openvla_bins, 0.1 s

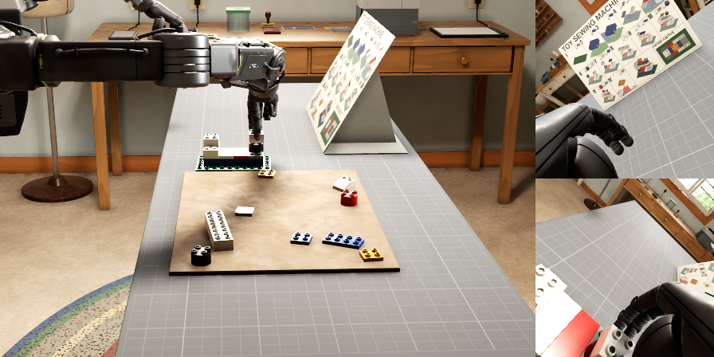R -25 -99 1804, 0 95 32, -4 -32 95, 26, tips 11 17 104, 21 55 105, 6 56 106, -8 35 47, -19 35 42. L -233 -308 2020, 0 95 32, -95 10 -29, 44, tips 13 -11 104, 20 -67 105, 5 -67 105, -9 -34 55, -18 -32 50. Base. Camera 565, 0 -95 -32

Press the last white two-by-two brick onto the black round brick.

129 128 129 128 128 128 35 128 128 128 128 128 128 128 128 128 128 129 127 128 128 128 128 128 128 128 128 128 139 128 128 128 128 128 128 128 128 128 128 128 128 128 128 128 128 128 128
